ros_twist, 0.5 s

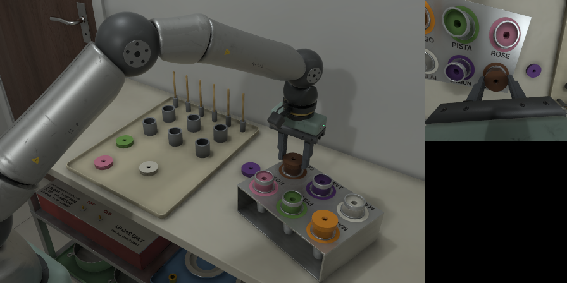R 606 -295 117, 0 0 -100, 1 100 0, 47. Base. Camera -154 -628 735, 66 49 -57, 58 -81 -2

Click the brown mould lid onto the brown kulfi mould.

twist: {linear: {x: 0.002, y: 0.001, z: 0.041}, angular: {x: 0.00, y: 0.00, z: 0.00}}
gripper: {position: 0.066}
cmd_vel: {linear: {x: 0.000, y: 0.000}, angular: {z: 0.000}}
